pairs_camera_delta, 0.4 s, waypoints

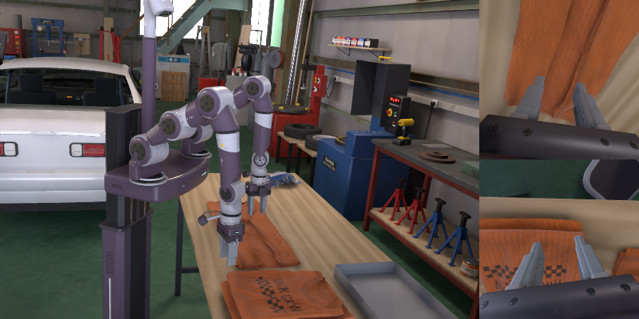R -37 310 1411, -7 96 27, -42 -27 87, 47. L 67 208 1805, -7 96 26, 91 -5 42, 44. Base. Camera 1654, 7 -96 -27

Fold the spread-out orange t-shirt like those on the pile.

R: position x=+0 y=+0 z=+0 rotation rx=-0.1 ry=+0.0 rz=+0.1 | L: position x=+1 y=+0 z=+0 | base forward=-2 left=-2 turn_left=-4.4
